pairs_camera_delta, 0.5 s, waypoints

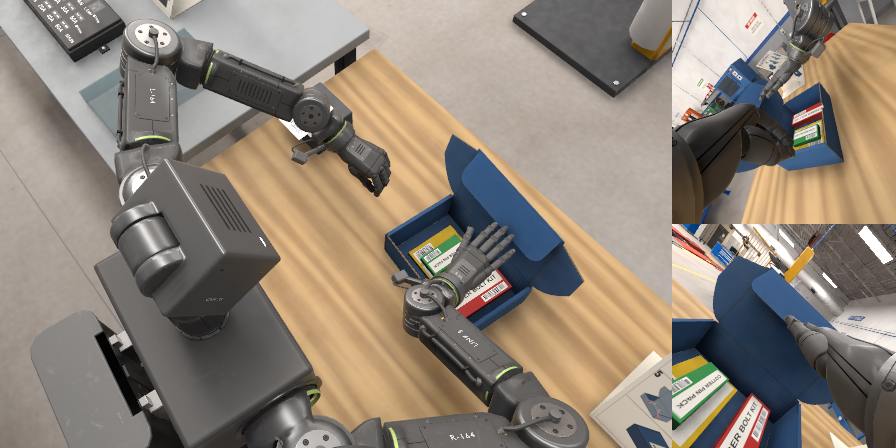R 261 73 1172, 38 6 92, 59 -78 -20, 23, tips 48 87 62, 22 120 82, 4 126 89, -15 121 82, -34 103 72. L 73 -70 1203, 26 55 80, -81 -33 49, 0, tips 13 -36 104, 18 -50 106, 3 -42 106, -10 -42 103, -23 -44 91. Base. Camera 2034, -4 -44 -90

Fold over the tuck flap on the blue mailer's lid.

R: position x=-57 y=+7 z=-93 rotation rx=-7.7 ry=-7.7 rz=+0.8 grip=-1 thumb thumb_x=-1 thumb_y=+0 thumb_z=+0 index index_x=+0 index_y=+0 index_z=+0 middle middle_x=-2 middle_y=-2 middle_z=+2 ring ring_x=+0 ring_y=-1 ring_z=+1 little little_x=+0 little_y=+0 little_z=+0 | L: position x=+0 y=+0 z=+0 rotation rx=+0.1 ry=+0.0 rz=+0.0 grip=+1 thumb thumb_x=+2 thumb_y=-18 thumb_z=-8 index index_x=-1 index_y=+14 index_z=-5 middle middle_x=+1 middle_y=+5 middle_z=-3 ring ring_x=+0 ring_y=+0 ring_z=+0 little little_x=+0 little_y=+0 little_z=+0 | base forward=+0 left=+0 turn_left=+0.0
